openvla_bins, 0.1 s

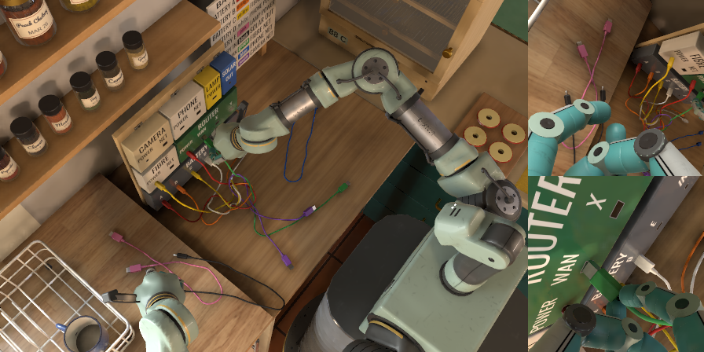R -129 -80 1346, -50 6 87, 61 74 30, 18, tips 0 28 100, 6 9 145, -11 7 146. L -223 204 1050, -30 -18 94, -32 -91 -27, 21, tips 0 -28 100, 12 -7 146, -11 -7 146. Base. Camera 1333, 2 -45 -89

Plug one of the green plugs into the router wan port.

129 129 128 128 128 128 3 128 128 128 128 128 128 128 128 128 128 128 128 128 128 128 37 128 128 128 128 128 128 128 128 128 128 128 128
